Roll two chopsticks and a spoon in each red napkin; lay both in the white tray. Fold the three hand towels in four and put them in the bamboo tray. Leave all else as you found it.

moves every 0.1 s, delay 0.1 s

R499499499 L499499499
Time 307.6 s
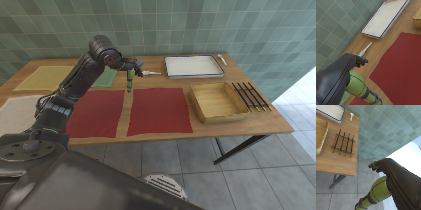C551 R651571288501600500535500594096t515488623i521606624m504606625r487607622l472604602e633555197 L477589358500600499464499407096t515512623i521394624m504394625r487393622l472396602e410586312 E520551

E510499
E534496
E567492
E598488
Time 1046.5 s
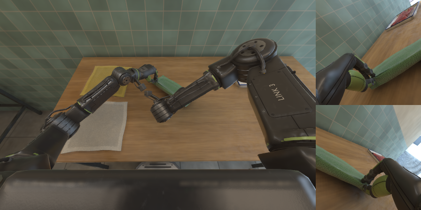C557 R536622335528590532564457564001t513534625i525548625m508552626r490543556l478542551e567549315 L501620372533590528436543436000t518465625i525450626m506451624r490458556l478458551e416599289 E500557

R497503495502500498500 L497503495501500499500
R497502496 L497503496502500499500
R497503496501500499500 L497502496502500499500
R497503495502500499500 L497502495502500498500
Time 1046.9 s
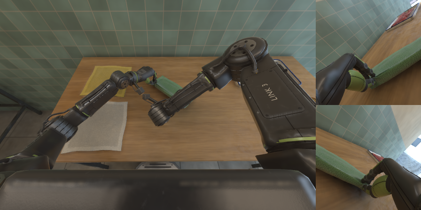C557 R534624333530589534563455563001t512534625i525548625m508552626r490543556l478542551e562549316 L499622370535589530437546437000t518465625i525450626m506451624r490458556l478458551e415601287 E500557

R497503495502500498500 L497502495
R497502496 L497503496501500499500
R498502496501500499500 L497502496502500499500
R498503496502500498500 L498502496502500498500
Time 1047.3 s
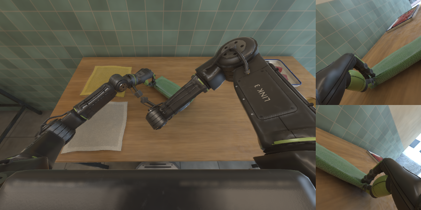C557 R533626332532587536562452562001t512534625i525548625m508552626r490543556l478542551e556549316 L498623368537587532438549439000t518465625i525450626m506451624r490458556l478458551e412602283 E500557

R497503496502500498500 L498502496
R497503496502500499500 L497503496502500499500
R498503495501500499500 L497503495502500499500
R497503495501500498500 L498503495502500498500
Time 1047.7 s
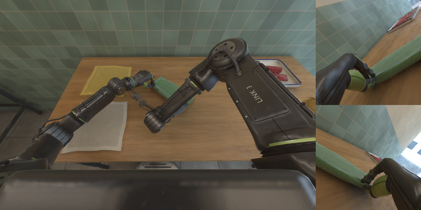C557 R532627331534586538561449560001t512534625i525548625m508552626r490543556l478542551e552549316 L497625367539586534439552440000t518464625i525450626m506451624r490458556l478458551e411603282 E500557

R497503496502500498500 L498503496
R497503496502500499500 L497503496502500499500
R498502497501499499500 L498501497
R500500498 L500500498
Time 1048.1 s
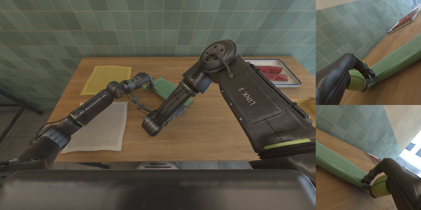C557 R530629329536584540560446559001t512534625i525548625m508552626r490543556l478542551e546550315 L495626366541584536440554441000t518464625i525450626m506451624r490458556l478458551e409604279 E500557

hold
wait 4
L502499499
hold
L502499499
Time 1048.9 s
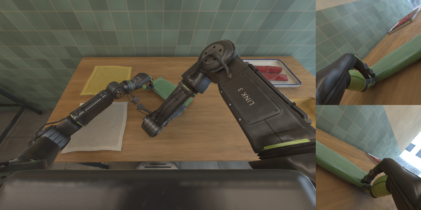C557 R530629329536584540559446560001t512534625i525548625m508552626r490543556l478542551e546550315 L495626366541584536440554441000t518464625i525450626m506451624r490458556l478458551e409604279 E500557

hold
hold
R502499499499501502500t504522493 L502499498499500501500m500506497r500499500
R503498499498501503500t504514495i498498499m498496496r500499502l500499501 L503498498497501502500t498487495i498504498m500500499r500500502l500501501
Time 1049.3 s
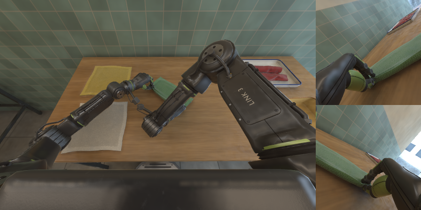C557 R530629329536584540559446560001t512534625i525547625m508552626r490543556l478542551e546550315 L496627366540584536440554441000t518464625i525450626m506451624r490458556l478458551e409604279 E500557

R503498499498500504500t503500498i500511501m498508498r500499504l501499503e511498502 L503497498496501502500t497501498i500489501m501488500r500501504l501501502
R502498498497500504500t503490499i501520501m499516499r500497507l501497506 L502497498497500503500t497511499i499482500m500480501r500501506l501502507
R501498498497500503500t503488500i499519499m499516500r500498507l501498507e511502501 L501497498497500503500t497514500i500480500m500482501r500501504
R500498499497500503500t501489501i499515499m499511500r500499505 L500497499497500503500i499489499
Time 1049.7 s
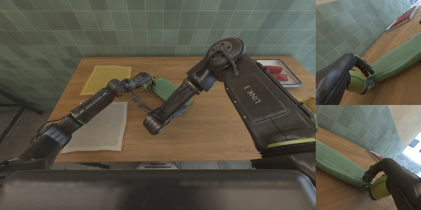C557 R530628329531588536563452562024t515527624i525565626m507567625r490540563l479539557e551549316 L496626365537588531438548438025t515473624i524433626m506432625r490459562l479460557e410603281 E500557

R500498499497500503500t500496501i499506500m499504500l500500502e512503501 L500498499497500504500m500497500r500500502l500500502
R501498499497500503500t500499500r500500502l500500501 L501498499497500504500t500501500r500500502
R501498499497500504500t500501500r500500501 L501497499497500503500r500500502
R501497499497500503500i500499500 L501497499497500503500r500500502
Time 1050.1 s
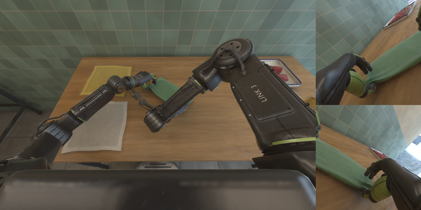C557 R530628328527591532565458563033t515523625i524571626m506571625r490540566l479539559e555550316 L496625365533591527436542436033t515477624i524429625m506429625r490459564l479460559e410602283 E500557

R500498499497500503500 L501498498497500503500r500501501
R500498499497500503500 L500498499497500503500r500501501
R501498499498500502500 L500498499498500502500r500501501
hold
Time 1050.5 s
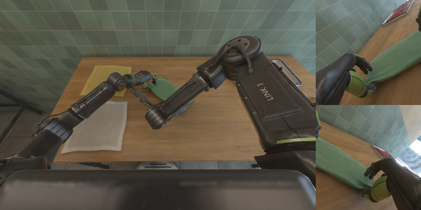C557 R530627328523593528567464565032t515523625i524570625m506571625r490540566l479539560e558548316 L495625365528593523434536434033t515477624i524429625m506429625r490460566l479460559e411600285 E500557

hold
hold
R501494498497499503500 L501494498497500503500
R502489497494499505500 L501488497494499506500
R503487498494498506500 L501485496494498506500
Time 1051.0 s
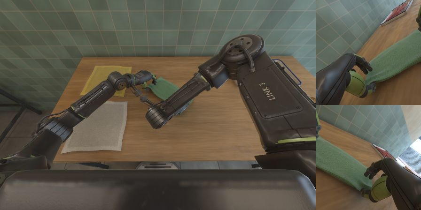C557 R530626328521594526567466566032t515523625i524570625m506571625r490540566l479539560e560546316 L495624364527594521433534434033t515477624i524429625m506429625r490460566l479460559e412599286 E500557

R504486500494497506500 L501486496494497505500
R505485502495495505500 L500485497494496504500
R508485505495493505500 L499484497494494504500
R512485508495492505500 L499484497494491503500
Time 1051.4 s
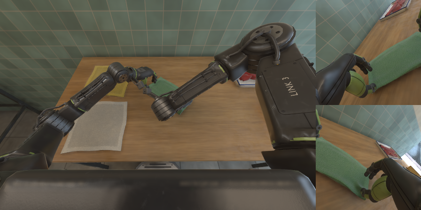C557 R530621328512598519566478572032t515523625i524570625m506571625r490540566l479539560e569540315 L495618363519597513434522428033t515477624i524429625m506429625r490460566l479460559e413596290 E500557

R515485510495490504500 L500484497494490503500
R516485511496488504500 L500485497495489503500
R516486512497487504500 L500486496495488503500
R514487512497487503500 L500487495495487502500
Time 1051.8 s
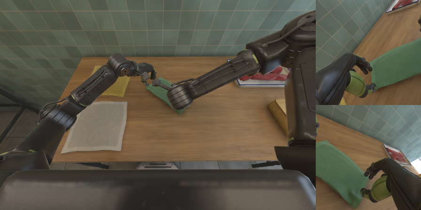C557 R536614333501599512553489584032t515523625i524570625m506571625r490540566l479539560e590530307 L493611361512599506447511416033t515477624i524429625m506429625r490460566l479460559e416592295 E500557

R512488511497488502500 L500488495496488501500
R510489511497488502500e524491483 L500490494497488501500
R508490511497488501500 L500490493497488501500
R507491511498488501500 L501491492497489500500
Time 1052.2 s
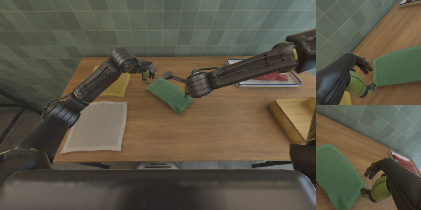C557 R540610337495600508538494592032t515523625i524570625m506571625r490540566l479539560e599527301 L493608359509600503462506408033t515477624i524429625m506429625r490460566l479460559e419592297 E500557

R507492511498488501500e522504485 L501493491497489500500
R506492511498489501500e520509487 L502493491497489500500
R505494510498489501500 L502493490498489500500
R505495510499489501500 L502494490498489499500
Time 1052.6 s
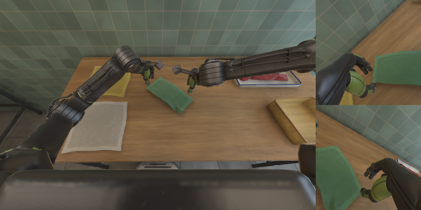C557 R543606343493600504521498598032t515523625i524570625m506571625r490540566l479539560e608528294 L494604356509600500478502402033t515477624i524429625m506429625r490460566l479460559e422591299 E500557

R504495509499490501500 L502496490499489499500e506499503
R502496508499490501500 L502496490499490499500
R501497508499491501500 L501497491499492499500
R501498504 L501498494500495499500
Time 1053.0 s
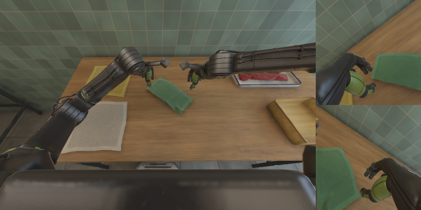C557 R545605347490600501505500600032t515523625i524570625m506571625r490540566l479539560e612529291 L495603352510599500495500400033t515477624i524429625m506429625r490460566l479460559e425591300 E500557

L500499498500498500500
L499499499
R499499499
hold
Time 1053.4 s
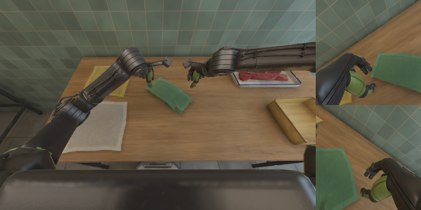C557 R545605348489599500501500600032t515523625i524570625m506571625r490540566l479539560e613529290 L495603350510599500500500400033t515477624i524429625m506429625r490460566l479460559e426592300 E500557

hold
L498499499
R498499499
R498499499500499500500
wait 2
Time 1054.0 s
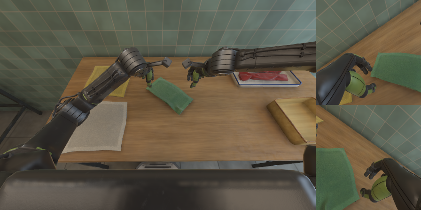C557 R545605348489599500500500600032t515523625i524570625m506571625r490540566l479539560e613529290 L495603350510599500500500400033t515477624i524429625m506429625r490460566l479460559e426592300 E500557

R498500502500497501500t500494500i500506500m500505500 L500499497500497499500t500506500i500494500m500494500
R497500507500493503500t500491500i500509500m500508500 L502500494500493497500t500509500i500492500m500491500
R496501509500492504500 L504501493501491496500i500493500
R495502509500491503500 L504503492501491496500
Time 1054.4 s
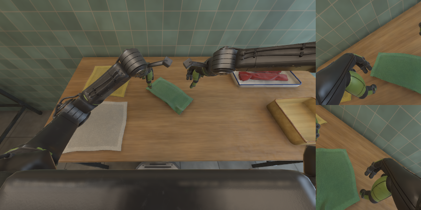C557 R544605350487599499495500600042t515518625i524576626m506575625r490540566l479539560e614529290 L495603349512599500505500400043t515482624i524424625m506424625r490460566l479460559e427593300 E500557

R494503509500490503500 L505504492501490496500
R493504509499489504500 L505504493501489496500
R492505509499489504500e500512504 L506505493501489496500
R492506508500489504500e498511505 L506506494501489497500
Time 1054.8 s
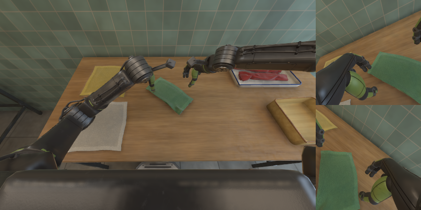C557 R542607354482598496480500598049t515515625i524579626m506579625r490540566l479539560e613531291 L498605347518598505520501402050t515486624i524421625m506420625r490460566l479460559e430597298 E500557

R492507506499488504500e496508506 L507507495502489497500
R491507506499488504500e496507506 L507507496502489496500
R490507505500488504500e494508507 L508507497502488496500e509501501
R489508503500488504500 L508509497501488497500e507498504
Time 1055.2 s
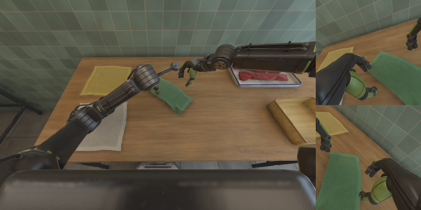C557 R538610358476597491462499592049t515515625i524579626m506579625r490540566l479539560e611536294 L502608345523597511539502408050t515486624i524421625m506420625r490460566l479460559e436600297 E500557

R488509502499488504500 L508509498502489497500e510501501
R487510502499488504500 L509510499502489497500e513505498
R487512501499488503500 L509512499502489498500
R487512500499488503500 L509513499502489498500
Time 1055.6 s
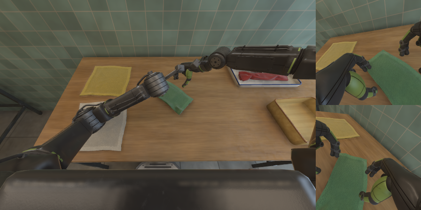C557 R534614360473595487448497585049t515515625i524579626m506579625r490540566l479539560e609542296 L506612345524595518553502415050t515486624i524421625m506420625r490460566l479460559e440601297 E500557

R487512500499489503500 L509513500503490498500
R487513500499490503500 L509512501503491498500
R487512500499491502500 L508512501502491499500
R489511500499492502500 L507511501502492499500
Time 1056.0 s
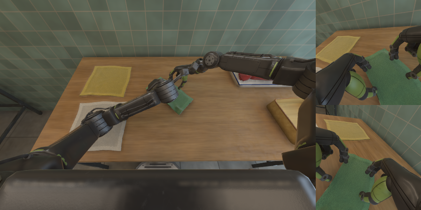C557 R528621361471594480434496575049t515515625i524579626m506579625r490540566l479539560e605555300 L510619346523594526567504426050t515486624i524421625m506420625r490460566l479460559e448605294 E500557

R493506499 L504506500
R498501499500498500500
R499498499
R499499499500500500500
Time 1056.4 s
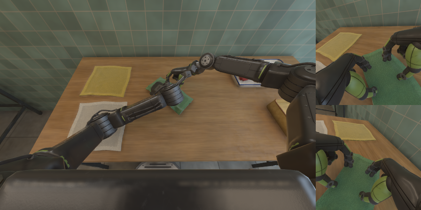C557 R526623361472593477429495570049t515515625i524579626m506579625r490540566l479539560e603557301 L512621346522593528571504430050t515486624i524421625m506420625r490460566l479460559e450605293 E500557

L499500499
R499502499 L499503499
R499505499 L499505499
R499506499 L499506499
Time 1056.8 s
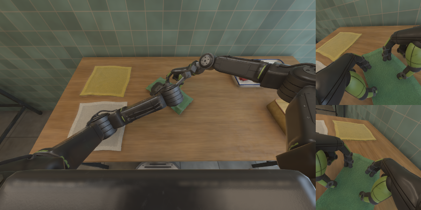C557 R526624361471593477429495570049t515515625i524579626m506579625r490540566l479539560e603558301 L512623346522593528571504429050t515486624i524421625m506420625r490460566l479460559e450606293 E500557

R499506499 L499507499500499500500
R499506499 L499507499
R499506499 L500507498
R499506499 L500507498
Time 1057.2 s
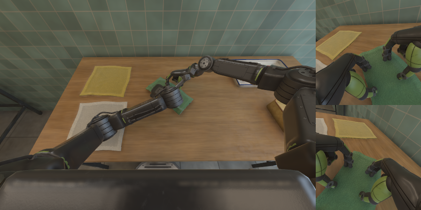C557 R526628361472593477429495570049t515515625i524579626m506579625r490540566l479539560e602561301 L512626346522593528571504430050t515486624i524421625m506420625r490460566l479460559e450607291 E500557

R499506499 L499506499
R499503499 L499503499
L499501499
hold
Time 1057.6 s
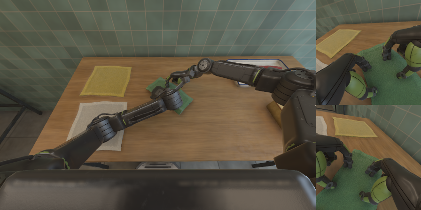C557 R526630361471593478429495570049t515514625i524579626m506579625r490540566l479539560e602562302 L512628346522593528571504430050t515486624i524421625m506420625r490460566l479460559e450608291 E500557

Rm501501500
R499500499
R499501499 L499500500
R499502498 L499501500
R498502498
Rm500501501
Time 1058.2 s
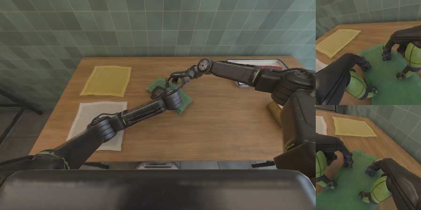C557 R526630361471593478429495571050t515514625i524579626m507579625r490540566l479539560e602562302 L512628346522593528571504430050t515486624i524421625m506421625r490460566l479460559e450608291 E500557

R498502498t499500500 L499501500m501500500
Rm499502501 L500502500
hold
R499503498 Lt501500500m500500501
hold
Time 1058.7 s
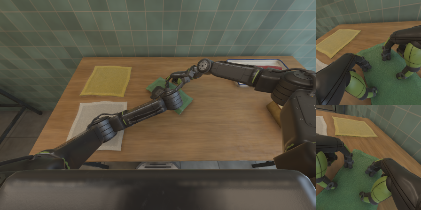C557 R525631361471593478429495571050t515514625i524579626m506578625r490540566l479539560e602562302 L512629347522593529571505430050t515486624i524421625m507421625r490460566l479460559e450608291 E500557

Lm499500501
Rt500500499m500503500 Lt500500501
hold
Rt500505500i500495500m500497501 Lt500495500i500505500m500505500
Rm500496501
Ri500495500 Lt500495499i500505500m500505500
R499503498t500504500i500494500m500495500 Lt499495500i500505500m500505500
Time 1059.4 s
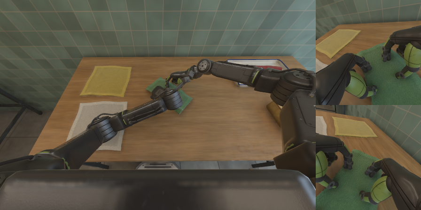C557 R525631361471593478429495571044t515517624i524575626m506577625r490540566l479539560e602562302 L512629347522593529571505430043t516482625i524425625m507424625r490460566l479460559e450608291 E500557

Rt500504500i500494500m500495500 Li500505500m500505500
R499503497t500504500i500494500m500495500 Lt499496500i500505500m499505500
Rt499504500i500494500m500495500 L499502499t499495500i500505500m499505500
Rt499504500i500494500m500495500 Li500505500m500505500
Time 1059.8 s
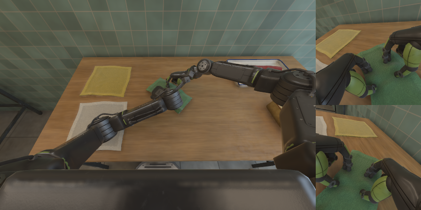C557 R525631361471593478429495571035t516520624i524568626m507573625r490540566l479539560e601563302 L512629347522593529571505430034t515479625i524431625m507428625r490460566l479460559e450608291 E500557

Rt499505500i500494500m499495500 Lt500495500i500505500m500505500
R500504498t499500500i500494500m499495500 L500502499t500494500i500505500m500505500
Ri500494500m500495500 Li500505500m499505500
Ri500494500 Lt499494499i500505500m500505500
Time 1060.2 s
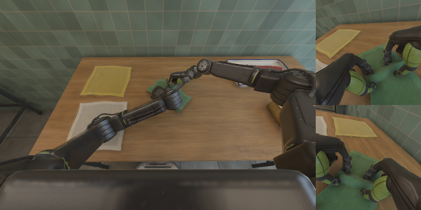C557 R525631361471593478429495571027t515522625i524560626m506568625r490540566l479539560e602563302 L512629347522593529571505430023t516473625i524438625m507433625r490460566l479460559e450608291 E500557

Ri500493500m500496501 Lt499494499i500505500m500505500
Ri500493500m499496501 Li500505500m500505500
R500504497i500493499m499495500 Lt499496500i500506500m499505500
Ri499493498m500495500 L500503499t499496500i500506500m499505500
